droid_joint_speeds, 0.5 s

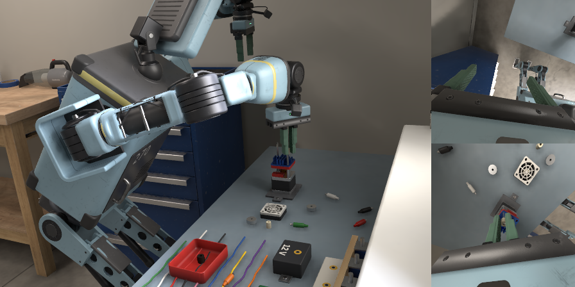R joints 143 5 -99 78 -70 87 121, 531 24 144, -1 -1 -100, -77 -64 1, 11. L joints 58 125 10 113 -45 105 -155, 309 417 342, 0 0 -100, 0 -100 0, 110. Torso joints 283. Base. Camera 783 -1174 599, -34 88 -33, 94 33 -9

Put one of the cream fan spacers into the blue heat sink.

[-0.03, 0.00, -0.02, 0.03, -0.03, -0.04, 0.01, 0.93, 0.00, 0.00, 0.00, 0.00, 0.00, 0.00, 0.00, 0.00, 0.000, 0.000, 0.000, 0.000]
